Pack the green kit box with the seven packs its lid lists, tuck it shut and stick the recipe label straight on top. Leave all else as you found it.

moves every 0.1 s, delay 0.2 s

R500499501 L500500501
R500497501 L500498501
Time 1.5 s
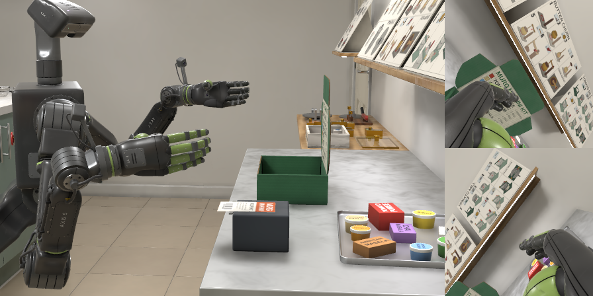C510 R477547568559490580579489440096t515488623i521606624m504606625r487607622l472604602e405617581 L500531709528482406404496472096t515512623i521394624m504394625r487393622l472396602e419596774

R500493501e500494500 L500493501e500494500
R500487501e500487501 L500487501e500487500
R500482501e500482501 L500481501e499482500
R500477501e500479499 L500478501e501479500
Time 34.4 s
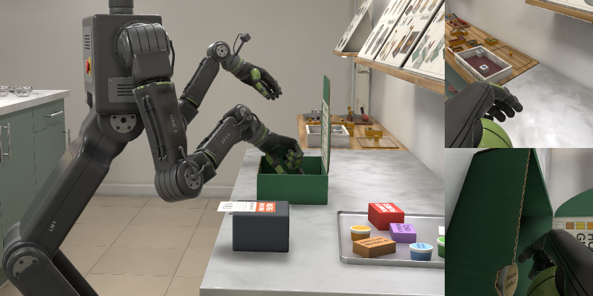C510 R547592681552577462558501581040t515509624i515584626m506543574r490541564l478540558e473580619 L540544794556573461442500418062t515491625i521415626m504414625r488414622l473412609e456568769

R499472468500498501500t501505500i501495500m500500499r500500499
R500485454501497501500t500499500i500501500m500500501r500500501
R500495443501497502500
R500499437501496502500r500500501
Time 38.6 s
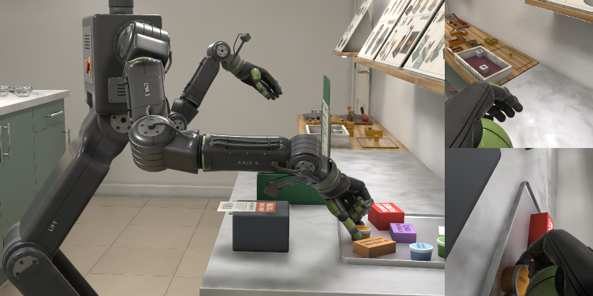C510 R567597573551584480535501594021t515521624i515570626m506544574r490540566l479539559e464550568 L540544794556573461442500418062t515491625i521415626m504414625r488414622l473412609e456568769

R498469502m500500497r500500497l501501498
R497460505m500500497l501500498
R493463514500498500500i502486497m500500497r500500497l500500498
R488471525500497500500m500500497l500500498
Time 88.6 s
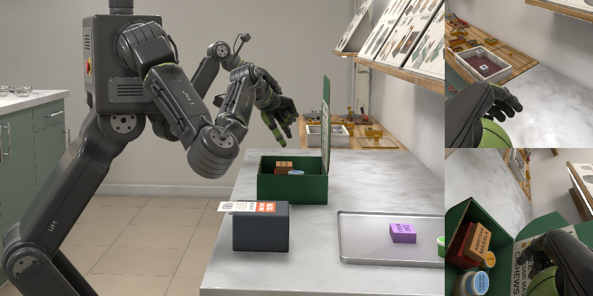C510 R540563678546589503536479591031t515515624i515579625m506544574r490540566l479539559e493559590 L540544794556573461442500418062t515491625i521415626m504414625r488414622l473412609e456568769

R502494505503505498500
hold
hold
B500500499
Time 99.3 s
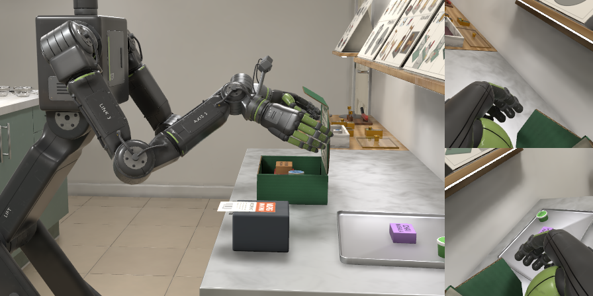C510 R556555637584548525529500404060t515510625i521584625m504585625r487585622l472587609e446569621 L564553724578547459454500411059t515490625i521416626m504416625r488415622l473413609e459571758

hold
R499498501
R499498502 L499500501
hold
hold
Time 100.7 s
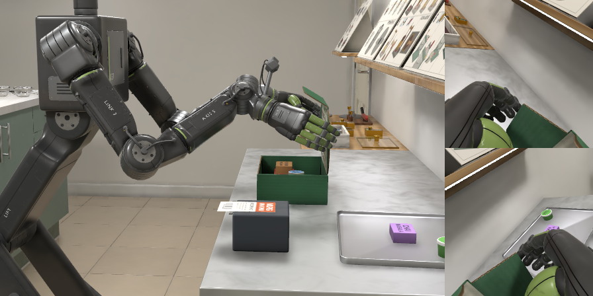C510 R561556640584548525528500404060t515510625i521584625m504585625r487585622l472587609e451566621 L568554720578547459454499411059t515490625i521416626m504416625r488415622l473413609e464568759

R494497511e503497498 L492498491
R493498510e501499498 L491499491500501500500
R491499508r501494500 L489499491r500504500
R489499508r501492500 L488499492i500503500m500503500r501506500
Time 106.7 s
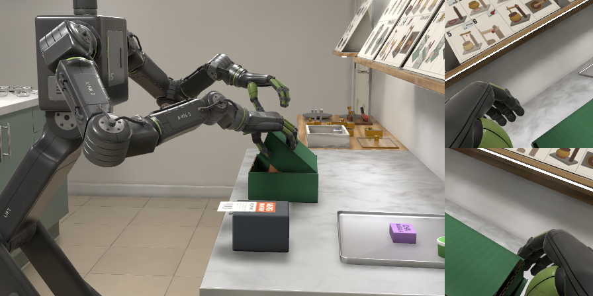C510 R533567659540584538588454510044t515518625i521576625m504576625r488576622l473578610e438551585 L535548721539584463419550528047t515484625i521422625m504422625r488422621l472420609e456547805

Rt500506500i500497500l500496500 L480504460506488494500
Rt501510499i500495500m501498500 L483506463505490495500
R499501500t501512498i500494499m501497499 L488507473503494497500e506514465
Rt501509499 L494505484e503506483
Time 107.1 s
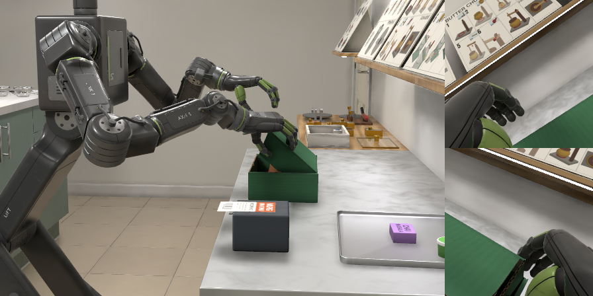C510 R533568658540584538588454510042t515519624i521576625m503576625r488572622l473575610e438551585 L527548705554582480419557515047t515484625i521422625m504422625r488422621l472420609e461561785

Rt501504500i499495500m500497500r500498500l499498500 L497503493e501502493
Rt501500500i499497500
Rt502498500m500499500
Rt502498501i500498500m500499500
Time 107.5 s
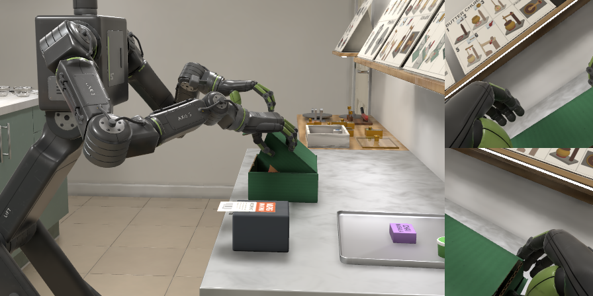C510 R533568658540584538588454510035t514525623i521575625m504575625r488571622l473573610e438551585 L524550698556581484419558513047t515484625i521422625m504422625r488422621l472420609e462565775

Rt502497501i500499500
hold
Rt502497500 L500499502
L500498502
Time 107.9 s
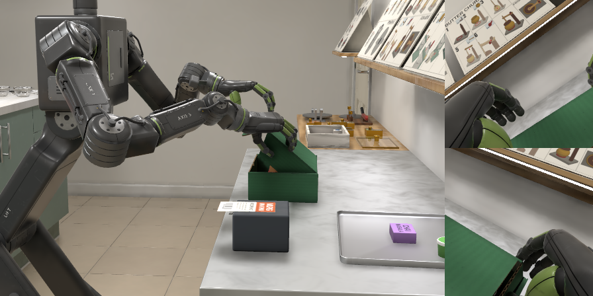C510 R533568658540584538588454510037t513523624i521575625m504575625r488570622l472572610e438551585 L524550698556582484419558514047t515484625i521422625m504422625r488422621l472420609e462565775

hold
L499499501
hold
Rt502499501
Rt502498501i500501500m500501500r500501500l500501500 L499503501
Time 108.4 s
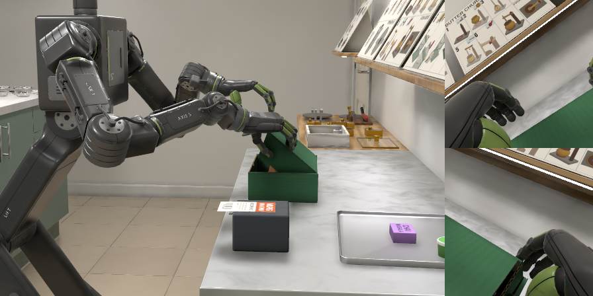C510 R533568658540584538588454510039t513521624i521575625m504575625r488570622l472572610e438551585 L525550699555582484419558514047t515484625i521422625m504422625r488422621l472420609e462565775

R499499501t502496501i500502500m500502500r500505500l500504500 L499510501500499500500
Rt502494500i500503500m500504500r500509500l500508500 L498516501
Rt502494500i500503500m500504500r500509500l500509500 L498520501499498500500
Rt502495500 L499521502
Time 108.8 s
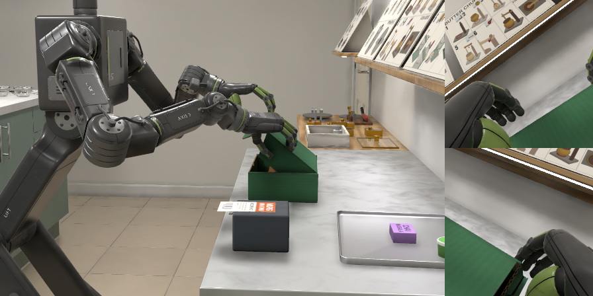C510 R533568658539584538588454510042t513519624i521576625m504576625r488573622l472574610e438551585 L525553699556582484419558513046t515483624i521422625m504422625r488422621l472420609e461565775

Rt503497500 L500520501500499500500
R498496498i500501500 L502519501t500502500e494502504
R497493491500499500500t504500500 L504516501m500501500
R495489482t504501500 L504515501500499498500t500495500i500503500r500506500l500506500
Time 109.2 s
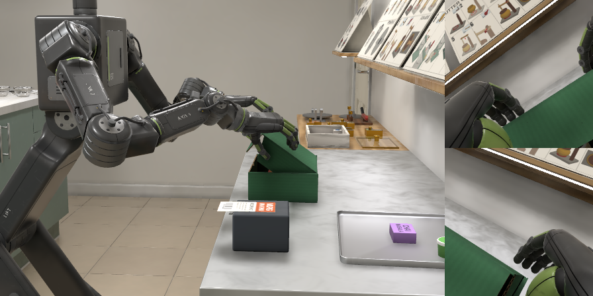C510 R533568658539584537588454510051t513513624i521579625m504579625r488580622l472582610e438551585 L525561699556582485419557511047t515483624i521422625m504422625r488422621l472420609e456568777

R491486471499498500500t501502500 L502514501499499493500t500491499i500504500m500502500
R485487463498499498500t499513500i500488500m500488500r500488500l500490500 L499513500499499489500
R478492457497502496500 L497512501499500487500t500491499m500502500r500501500
R471498454496505495500t499512500i500489500m500489500r500489499l500490499 L495510501499501493500t500497500i500501500m500501500r500499500
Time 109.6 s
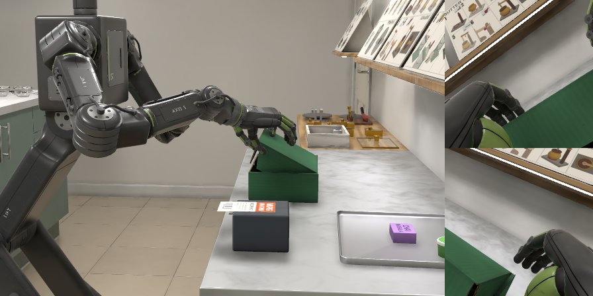C510 R530563648539584537588454512051t517513624i521579625m504579625r488580622l472582610e434545579 L526568699561578485423563510045t515483624i521423626m504422625r488425622l472425609e453570778

R467502451495508494500t499503500l500496499e448474477 L493509502499502504500t500502500i500499500m500499500l500499500
R469504457495508495500t500503500l500497500e453472482 L493507502498502510500
R475503468497506496500t500502499i500497499m500499499e464477489 L492507502498502510500r500502500
R481503475498504496500t500502500i500499500m500499500 L491508502499502510500
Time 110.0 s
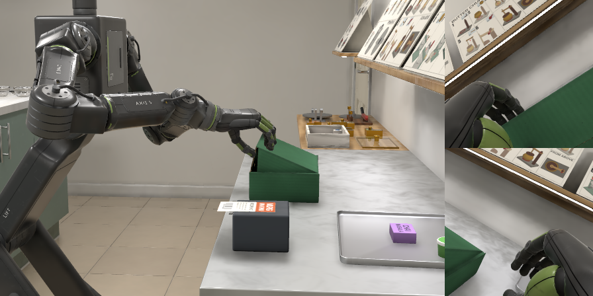C510 R518563627549583528585448508026t515525624i521567626m504567625r488567621l472570609e415534568 L524571699564575483426566510047t515482624i521420626m504420626r487422622l472425609e447571780

R483503477497504497500i500501500 L491509503499501510500
R483502478497504497500i500501500 L491512502499501509500i500508499m500507499r500508499
R483502480498504497500i500501500 L491515502499501508500i500510499m500510499r500510499
R484503480498504497500e472502504 L492519502500501507500i500512499m500512499r501513499
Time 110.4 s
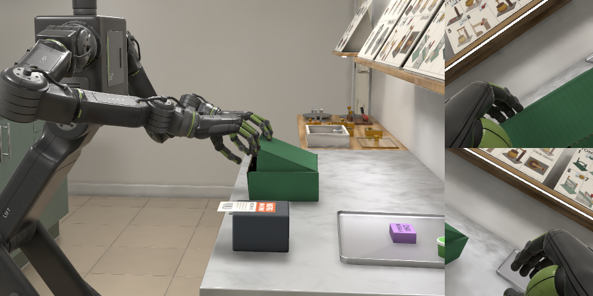C510 R509564615555581521582443504024t515527624i521566625m504566625r488567621l472569609e401525565 L522571700556580480420559511054t515484624i521416626m504414626r487417622l472423609e449570782

R485502480497504497500e469512509 L492522502500500507500i500513499m500514498
R485502478497504497500e466515512 L492526502500500508500i500515499m500516498r501516499l500502500
R479503469497506496500e457516518 L491533502i499517499m500518498r500517498l499503500
R471505458496508495500e447519527 L490540502500500509500i499518499m500520498r500519498
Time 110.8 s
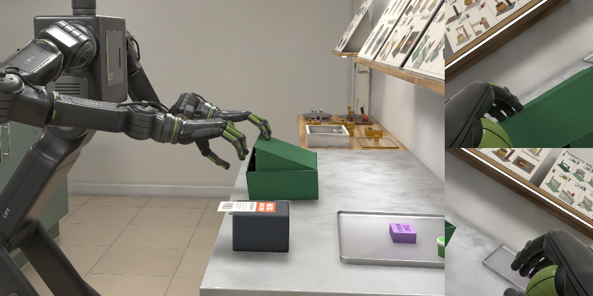C510 R503565607559579516580440502024t515527624i521566625m504566625r488567621l472569609e389526566 L521571700555581479419558511055t515484624i522415625m504413626r488415622l472423609e448570783

R466506451495509494500e445519534 L489544501i499520498m500523497r500521498l499504500
R514497518501497502500e520494489 L502500501500500501500t500505501i499517499m500519498r501519498l500501501
Lt500505500m501521497r501521498l500501501
R518497518m500501500 Li499512498m501514497l500496500
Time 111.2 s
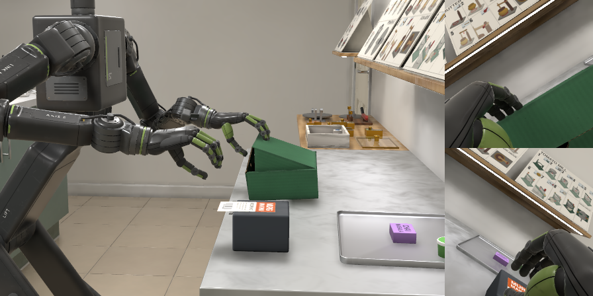C510 R491567590566575505575434497024t515527624i521566625m504566625r488567621l472569609e368533577 L520572700558578478422561511058t515484624i522412626m504410626r487413622l472420609e446570784

Li500505499m500507498r500506499
Li500501500m500502500r500503500
Li500496500m500498500
Li500493501m500495501r500499500
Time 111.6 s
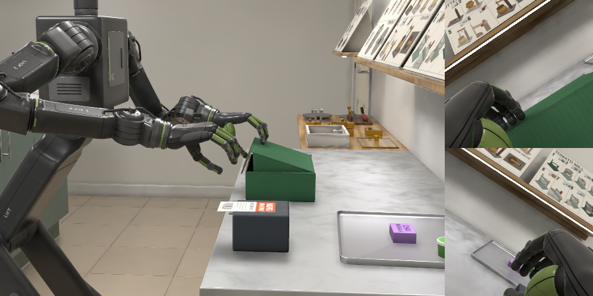C510 R499566600562577511578437500024t515527624i521566625m504567625r488567621l472569609e379530571 L521572700557579478421560512047t515492624i521430624m504429623r488431620l472419609e447570784

Lt501497500i500490501m500492501r500498501
Lm500491502r500496501
Li500495500m500493501r500491501
Lt501498501r500490500
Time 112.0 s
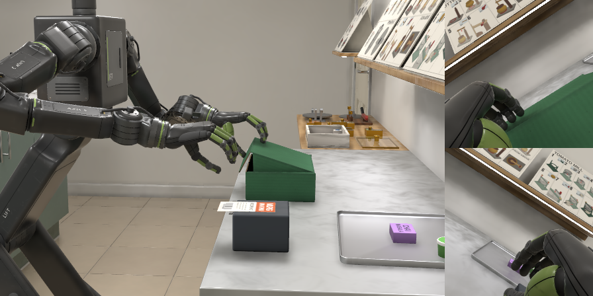C510 R498566600562577511578437500024t515527624i521566625m504567625r488567621l472569609e379530571 L520572700556580478420559511054t515491624i521421625m504423625r488429621l472419609e447570784

hold
Lt501497501
hold
hold
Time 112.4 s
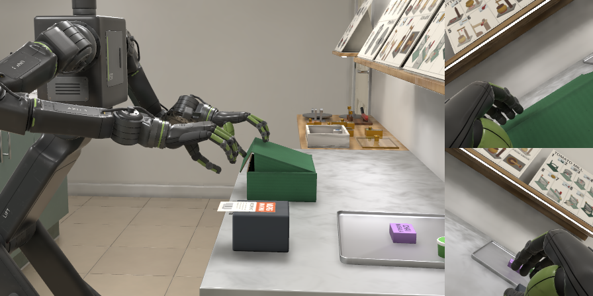C510 R498566600562577511578437500024t515527624i521566625m504567625r488567621l472569609e379530571 L520571700556580478420559511057t515490625i521418625m504417625r488419621l472419609e447570783

hold
L500495500500499498500t500500499r500499500l500497500
L500491499501498497500t500495499i500503500m500502500r500501500l500499500
L501490499501497496500t500485498i500509499m500505499
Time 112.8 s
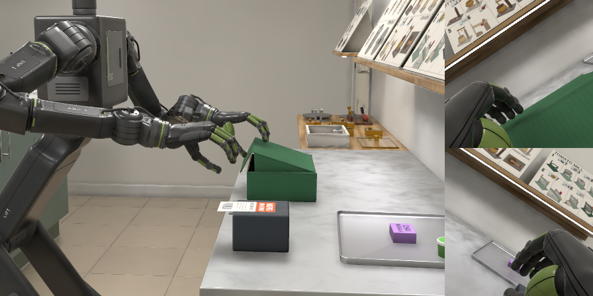C510 R498566600562577511578437500024t515527624i521566625m504567625r488567621l472569609e379530571 L521571700557580478421560511057t516490625i521418625m504417625r488419621l472419609e447570783

L502490500501497496500t501477497i500513499m500507499r500504500l500503500
L503492500501498496500t502469493i500517497m500511498
L504494501501498496500t501481496i500511498m500508499r500508500l500508500
L505497501501497497500t500493499i500508499m500508500r500512500l500512500
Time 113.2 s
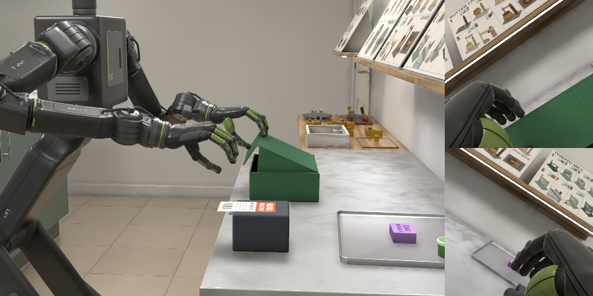C510 R498566600562577511578437500024t515527624i521566625m504567625r488567621l472569609e379530571 L521567700562577482423564509035t516475623i521427625m504423624r488421621l472419609e448571781

L506500501501497497500t500502501i500503500l500511500
L507503500501498496500t499507503i500500501m500501501r500505500l500505500
L506505500501498496500t499512503i500495501m500498500r500498500l500498500
L506505500500497497500t499515504i500492502m500496501r500495500l500494500
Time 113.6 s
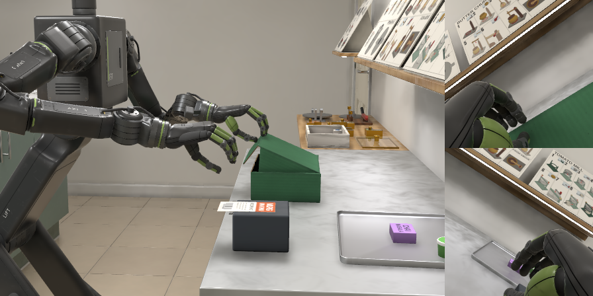C510 R498566600562577511578437500024t515527624i521566625m504567625r488567621l472569609e379530571 L523566700566574485427567507014t516463621i521436624m504432624r488432621l472431609e448572778

L506504500500498497500t499513503r500495500
L504503500501499498500t499510502
L502502501
Lt500504500
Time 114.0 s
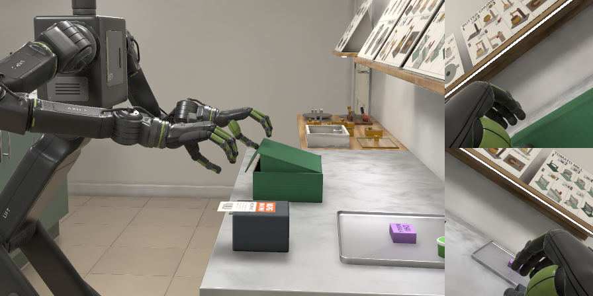C510 R498566600562577511578437500024t515527624i521566625m504567625r488567621l472569609e379530571 L525567699570571488430571506035t515478625i521428626m504428625r488428621l472426609e447573776

hold
Lt500505499i500497500m500496500r500497500l500497500
L499499501502501503500
L498499501504501506500t500507500i500494500m500494500r500494500l500494500
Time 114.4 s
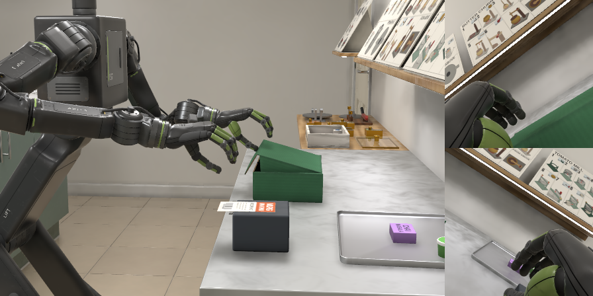C510 R498566600562577511578437500024t515527624i521566625m504567625r488567621l472569609e379530571 L526568699570571489430571506039t515482625i521428626m504428625r488427621l472425609e447573776

L499497501503501507500t500505500
L499495501501500508500t500507500i500494500m500494500r500494500l500494500
L499495501501500508500
L499496501501500508500t500507500i500494500m500494500r500494500l500495500
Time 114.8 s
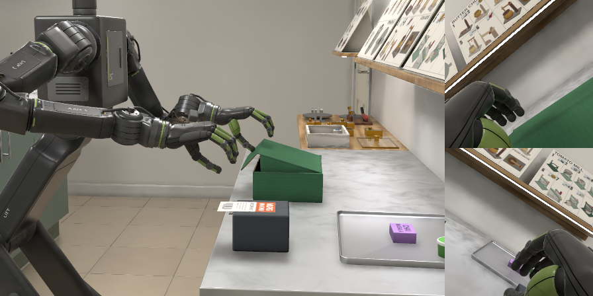C510 R498566600562577511578437500024t515527624i521566625m504567625r488567621l472569609e379530571 L525567700563577491424564510051t515488624i521422626m504422625r488421621l472419609e449572776

L499497501501500508500l500496500e511495495
L499496501501500508500t500506500i500494500m500494500r500494500l500495500
L499496501501500508500t500502500l501498500
L499497501501500509500t500503500i500494500m500494500r500494500l501497499
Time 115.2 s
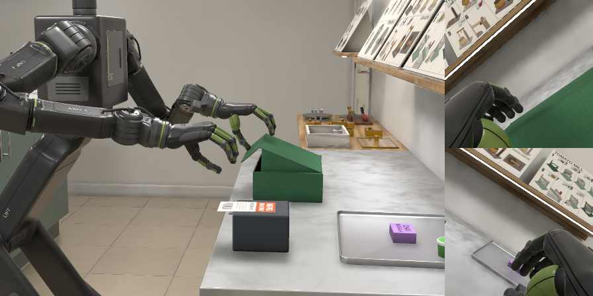C510 R498566600562577511578437500024t515527624i521566625m504567625r488567621l472569609e379530571 L524566700553584492417554511064t515495624i521416626m504416625r488415621l472413609e453571773

L499498501501500508500t500501500l500496499
L499498501501500508500t500504500i500493500m500494500r500494500l499493498
L500498502501500508500
L500498502501500508500
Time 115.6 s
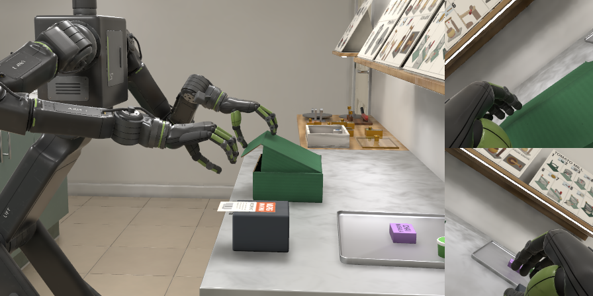C510 R498566600562577511578437500024t515527624i521566625m504567625r488567621l472569609e379530571 L524566700544590493411544512073t515498624i521410626m504410625r488409622l473409608e457570771

L499498501
hold
hold
L503496500500500506500t500498500i500503500m500502500r500502500l500502501
